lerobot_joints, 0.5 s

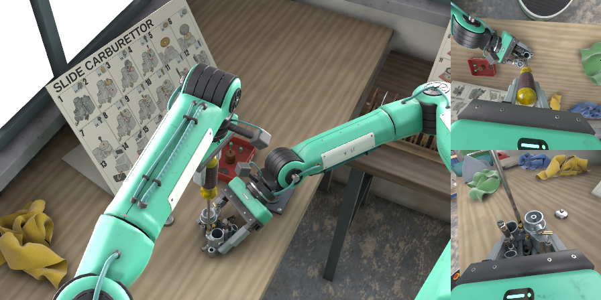R joints 65 52 -83 114 -90 24 -22, 560 -60 20, 28 84 -47, 95 -32 0, 75. L joints 108 11 -84 87 103 -99 -99, 560 -46 250, 8 1 -100, -6 100 1, 31. Torso joints 505. Base. Camera 139 433 1053, 40 -51 -76, -79 -61 -1
{"right_j1.pos": 65.4, "right_j2.pos": 51.6, "right_j3.pos": -82.8, "right_j4.pos": 114.2, "right_j5.pos": -89.7, "right_j6.pos": 24.4, "right_j7.pos": -21.7, "right_grip.pos": 68, "left_j1.pos": 108.2, "left_j2.pos": 10.8, "left_j3.pos": -84.3, "left_j4.pos": 86.7, "left_j5.pos": 102.5, "left_j6.pos": -99.4, "left_j7.pos": -99.2, "left_grip.pos": 28, "t1.pos": 505.2, "forward.pos": 0.0, "left.pos": 0.0, "turn_left.pos": 0.0}

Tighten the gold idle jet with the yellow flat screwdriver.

{"right_j1.pos": 65.5, "right_j2.pos": 51.6, "right_j3.pos": -82.7, "right_j4.pos": 114.3, "right_j5.pos": -89.8, "right_j6.pos": 24.6, "right_j7.pos": -21.4, "right_grip.pos": 59, "left_j1.pos": 107.2, "left_j2.pos": 11.2, "left_j3.pos": -82.1, "left_j4.pos": 86.5, "left_j5.pos": 102.3, "left_j6.pos": -99.8, "left_j7.pos": -122.6, "left_grip.pos": 0, "t1.pos": 503.8, "forward.pos": -0.1, "left.pos": 0.2, "turn_left.pos": 0.0}
